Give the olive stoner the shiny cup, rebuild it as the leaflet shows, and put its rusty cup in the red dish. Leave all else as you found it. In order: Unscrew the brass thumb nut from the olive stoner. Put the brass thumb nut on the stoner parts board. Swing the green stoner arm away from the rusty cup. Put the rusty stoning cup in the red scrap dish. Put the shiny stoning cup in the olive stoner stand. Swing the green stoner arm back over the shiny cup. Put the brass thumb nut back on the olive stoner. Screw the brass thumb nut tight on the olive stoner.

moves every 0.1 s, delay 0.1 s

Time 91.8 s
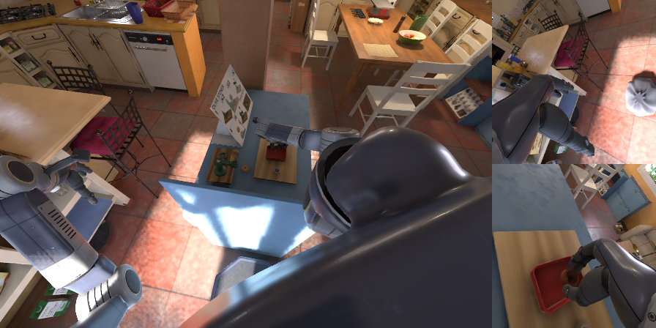C556 R541682399500600500583500556027t515525624i524567625m506567625r490542556l478542551e565596330 L387614308500600500558500418096t515512623i521394624m504394625r487393622l472396602e427621244 E464556

R501516498
R501518498
R501515499
R500512498501500500500
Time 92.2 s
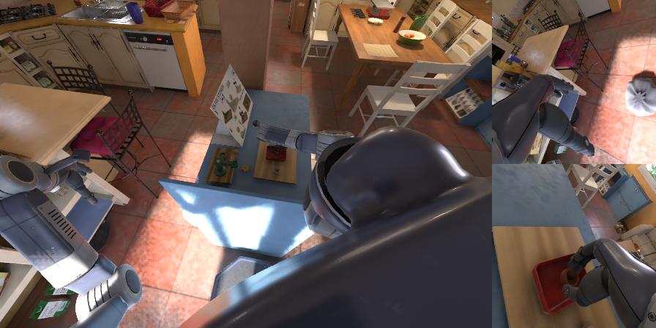C556 R542687399500600500583500556027t515525624i524567625m506567625r490542556l478542551e563598329 L387614308500600500558500418096t515512623i521394624m504394625r487393622l472396602e427621244 E464556

R500507498
R500503498
hold
hold
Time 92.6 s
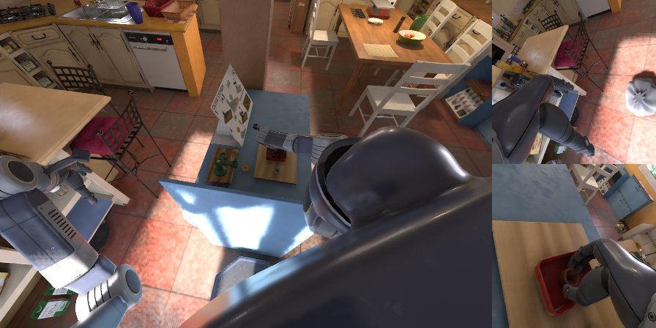C556 R542692399500600500583500556027t515525624i524567625m506567625r490542556l478542551e561600329 L387614308500600500558500418096t515512623i521394624m504394625r487393622l472396602e427621244 E464556

Rt501505499i500497499m500498499
R499499499t500499500i500499500m500499500
Rt500499500i500502500m500502500
Rt500498500i500503500m500503500
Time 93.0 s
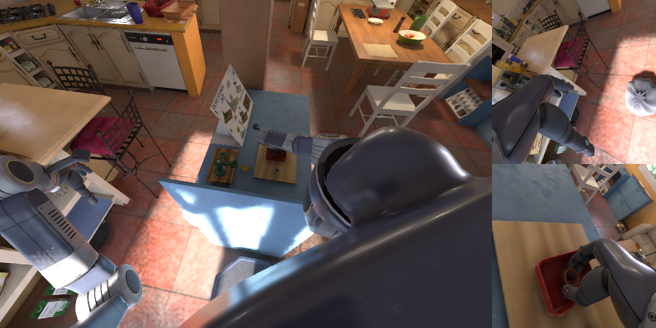C556 R542692399500600500583500556029t515524624i524568625m506568625r490542556l478542551e560600329 L387614308500600500558500418096t515512623i521394624m504394625r487393622l472396602e427621244 E464556

R500499498t500497500i500504500m500504500
R500498498t500496500i500504500m500504500
R500490498i500503500m500503500r500498502l500499501e503493503
R500481497m500502500r500498506l501498505
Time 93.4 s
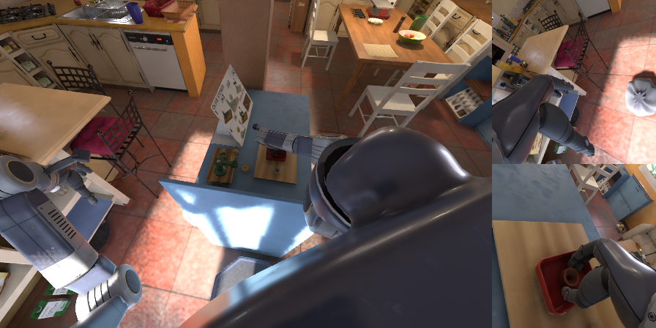C556 R542691399500600500583500556037t515520624i524573625m506572625r490542556l478542551e561600329 L387614308500600500558500418096t515512623i521394624m504394625r487393622l472396602e427622244 E464556

R500476485500504500500i500501500r500499506l500499504
R499476471500509500500l501498504
R498484460500513500500r500500502l501498503
R497493454500515500500r500500502l501499503e511506489
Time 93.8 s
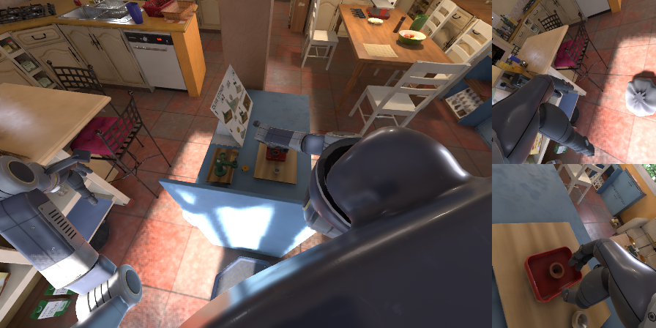C556 R541682391500600501588500548040t515519624i524574625m506574625r490540562l479539556e568597327 L387614308500600500558500418096t515512623i521394624m504394625r487393622l472396602e427622244 E464556

R497498456499514500500r500500502l500500502
R497499463499512500500r500500502
R498503472499508500500r500500502l500500501
R499506481500505499500l500500501
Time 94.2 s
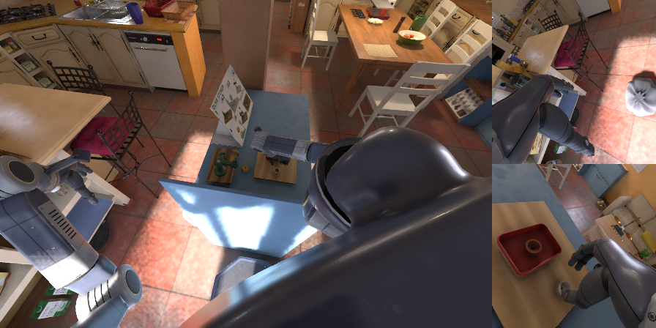C556 R540681374500600501595500531040t514519624i524574625m506574625r490540565l479539558e572601322 L387614309500600500558500418096t515512623i521394624m504394625r487393622l472396602e427622244 E464556

R499505490500503500500
R499501496
hold
hold
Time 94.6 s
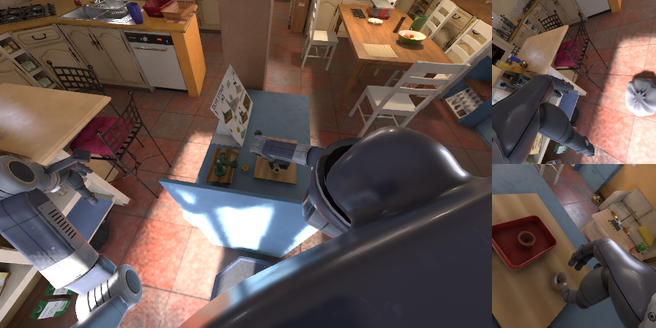C556 R540683371500600501596500527040t515519624i524574625m506574625r490540566l479539559e572603320 L387614309500600500558500418096t515512623i521394624m504394625r487393622l472396602e427622244 E464556

R501511499t500497500i500503500m500503500
R501523499e489507502
R500524498500500499500
R500516499m500501500
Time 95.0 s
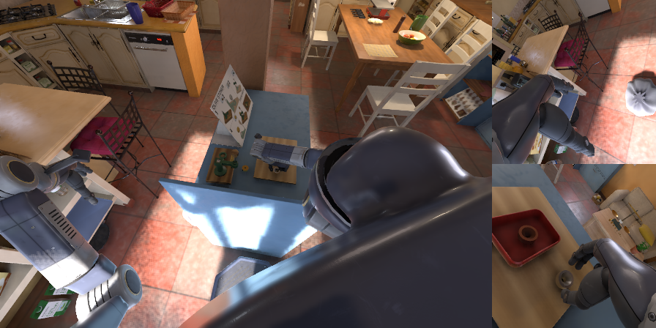C556 R540689371500600500596500527045t514517624i524576625m506576625r490540566l479539559e570604320 L387614309500600500558500418096t515512623i521394624m504394625r487393622l472396602e427622244 E464556

R500508499500500500500
R500502499
hold
hold
Rt501504500i500496500m500496500
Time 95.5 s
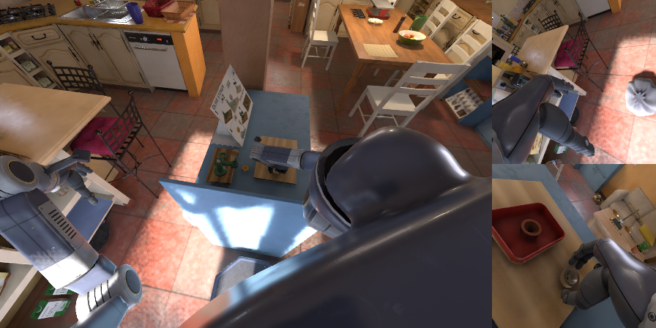C556 R540693371500600500596500527046t514517624i524577625m506577625r490540566l479539559e568606320 L387614308500600500558500418096t515512623i521394624m504394625r487393622l472396602e427622244 E464556

Rt501511500i500489500m500489500
Rt501505500i500498500m500498500
Rt500501500i500498500m500498500
Rt500503500i500496500m500496500
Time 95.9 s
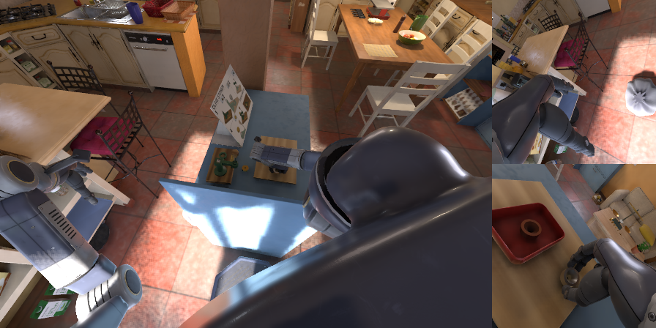C556 R540693371500600500596500527033t515523624i524571625m506571625r490540566l479539559e568606320 L387614308500600500558500418096t515512623i521394624m504394625r487393622l472396602e427622244 E464556

Rm500495500
Rt500504500m500496500
Rt500503499m500499499
Rt500507498i499497499m500497499r500500498l500501499
Rt501512497i499495498m500495498r500500497l501500497
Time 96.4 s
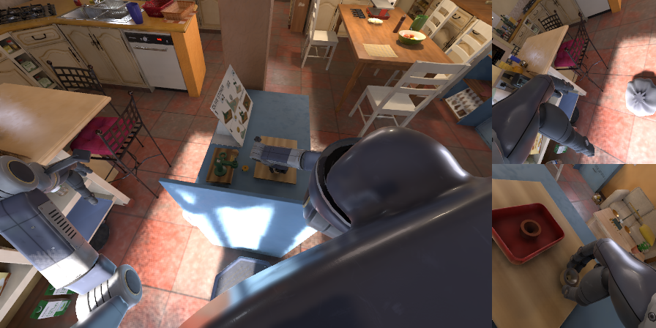C556 R540693371500600500596500527029t515524625i524567626m506568626r490540566l479539559e568606320 L387614308500600500558500418096t515512623i521394624m504394625r487393622l472396602e427622244 E464556

R500497498r500500497l501501497
R500489498i499494499m500494498r500500497
R499478500r500500497l501500498
R493466504500498500500r500500497l500500498e506487508
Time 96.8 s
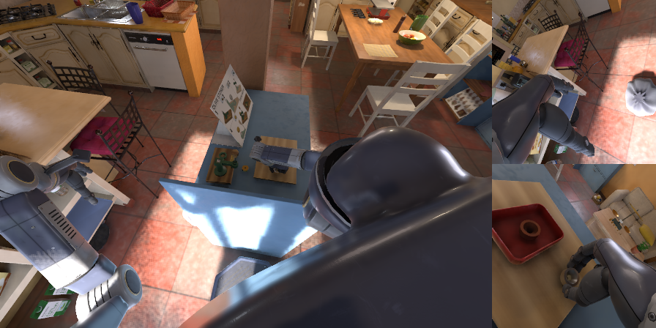C556 R540691371500600500596500527027t515525624i524567625m506568625r490540562l479540556e569606320 L387614308500600500558500418096t515512623i521394624m504394625r487393622l472396602e427622244 E464556

R485459509500495500500e502483514
R470464519500489500500r500501497l500500498e488483521
R458473527500484500500e475485526
R452478531500483500500r500501498l500501498e468485527
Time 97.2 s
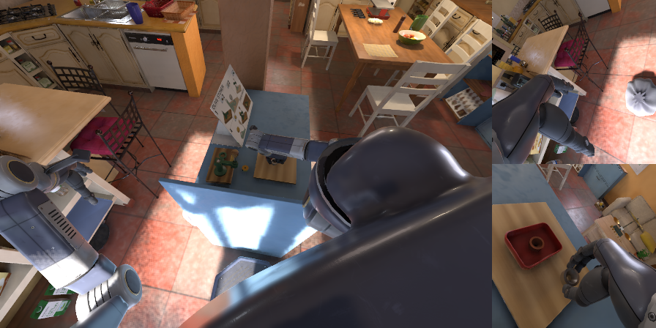C556 R533676376500600500593500536027t515525624i524567626m506567625r490540559l479540554e569599325 L387614309500600500558500418096t515512623i521394624m504394625r487393622l472396602e426622244 E464556

R451479531500482500500e466485524
R449482527500482500500r499501498l500501499e464487520
R447488520500482500500e462490516
R444500510501481500500e459496511
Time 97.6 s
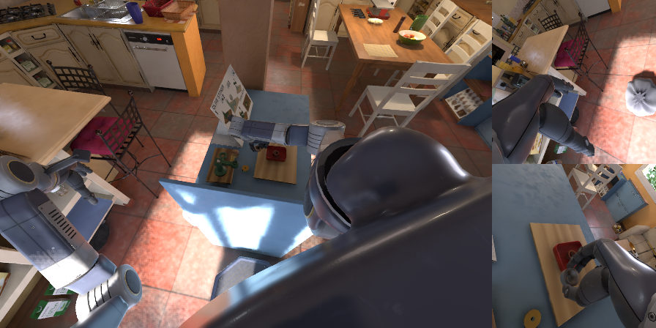C556 R512668389501600500581500559027t515525624i524567626m506567625r490542557l478541552e555593335 L387614308500600500558500418096t515512623i521394624m504394625r487393622l472396602e427622243 E464556

R443510501501482501500e459501505
R445514496500483501500e460504501
R449514495500484500500e461504498
R456512495501486500500e465503497
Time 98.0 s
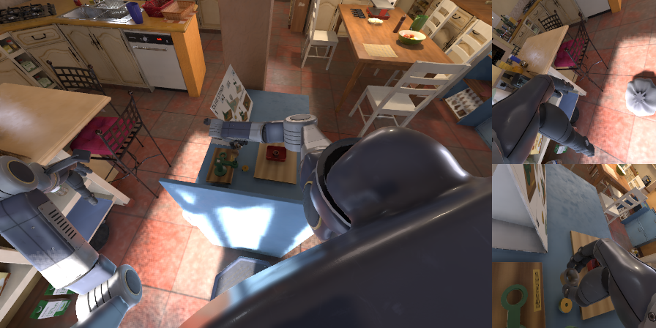C556 R487670392500600499562500579027t515525624i524567626m506567625r490542556l478541552e538592338 L387614308500600500558500418096t515512623i521394624m504394625r487393622l472396602e427622244 E464556

R464510496501489501500
R476512497501492501500
R486513498
R495508499500498500500
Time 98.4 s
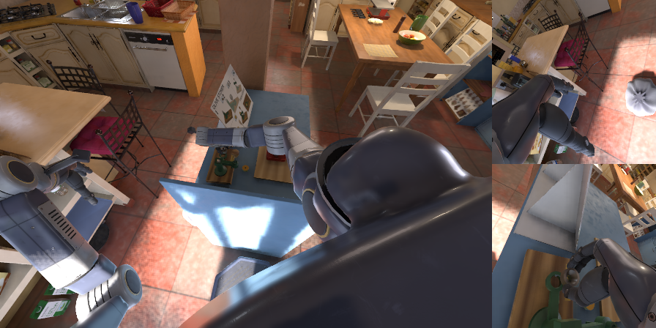C556 R471676391500600500547500588027t515525624i524567626m506567625r490542556l478541552e525594337 L387614308500600500558500418096t515512623i521394624m504394625r487393622l472396602e427622244 E464556

hold
hold
hold
hold
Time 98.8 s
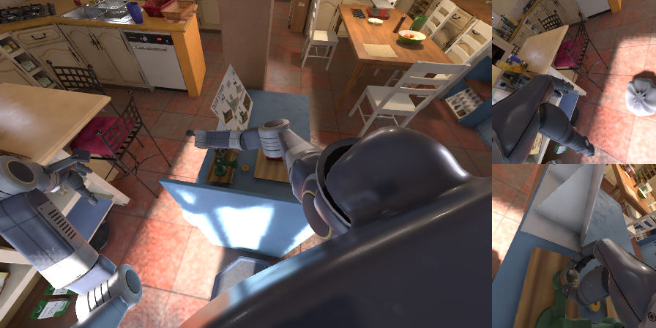C556 R470679391501600500546500589027t515525624i524567626m506567625r490542556l478541552e523595336 L387614308500600500558500418096t515512623i521394624m504394625r487393622l472396602e427622244 E464556

hold
hold
R501499499
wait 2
R501504499
R501509498500500501500
R500510498
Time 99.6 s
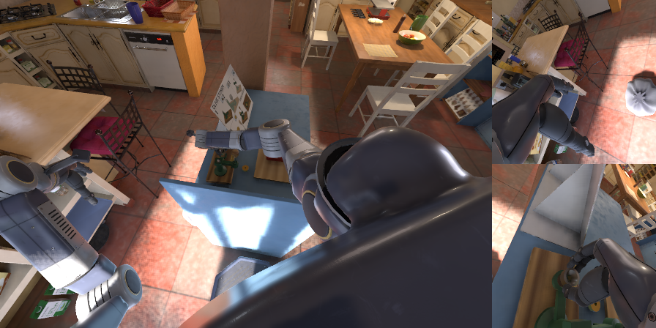C556 R470679391501600500546500589027t515525624i524567626m506567625r490542556l478541552e523595335 L387614308500600500558500418096t515512623i521394624m504394625r487393622l472396602e427622244 E464556

R501509499
hold
hold
hold
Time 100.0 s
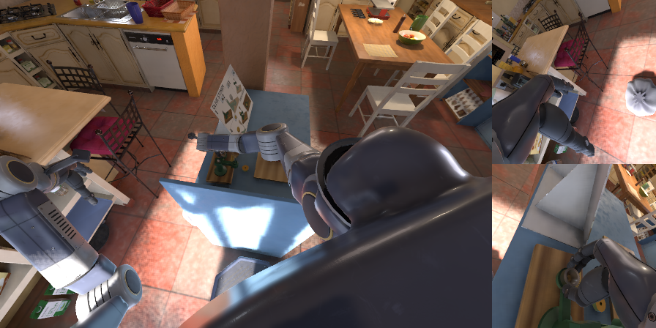C556 R470683391500600500546500589027t515525624i524567626m506567625r490542556l478541552e521597334 L387614308500600500558500418096t515512623i521394624m504394625r487393622l472396602e427622244 E464556

R500500499t501508499i499496499m500496499r500501500l500501499
Rt500503500i500499500m500499500l500501500
Rt500499500i500501500m500501500r500499500l500500501
Rt500498500i500502500m500502500r500499500l500499501
Rt500497500i500503500m500503500
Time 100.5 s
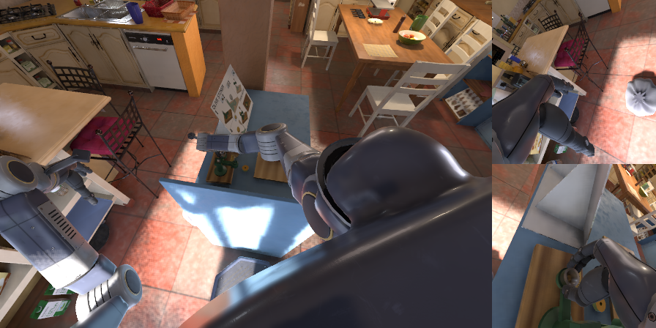C556 R470683391500600500546500589030t515524624i524568626m506568625r490542556l478542552e521597334 L387614308500600500558500418096t515512623i521394624m504394625r487393622l472396602e427622244 E464556

R501498498t500496500i500504500m500504500
R501489498t500494500i500509500m500508500r500499504l501500502
R501477499t500495500l501498505
R501463499r500499507l501499504e511483512
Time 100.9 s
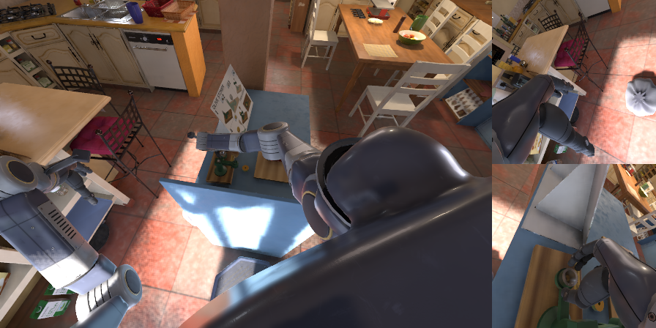C556 R470680391500600500546500589042t515518624i524575626m506575625r490541559l478541553e522597334 L387614308500600500558500418096t515512623i521394624m504394625r487393622l472396602e427622244 E464556

R501454497500500499500t500498500l500500503e512478513
R500461490497496493500r500500504l500500502
R498475482494491487500
R495488475493488482500r500500502l501500501
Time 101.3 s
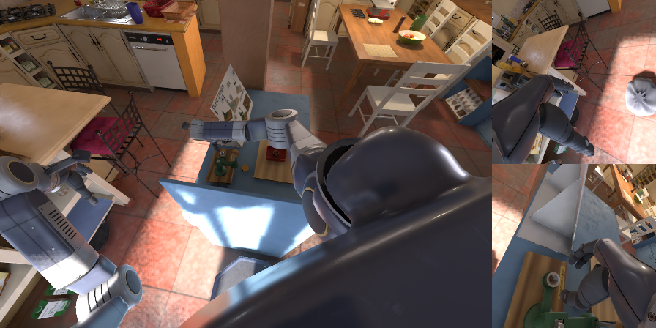C556 R470665388506600498542500591047t515516624i524578626m506578625r490540565l478540558e527589339 L387614308500600500558500418096t515512623i521394624m504394625r487393622l472396602e427622244 E464556

R495497472492486478500l501500501
R496501469493485477500
R497502470495486478500l500499501
R501506476496489483500
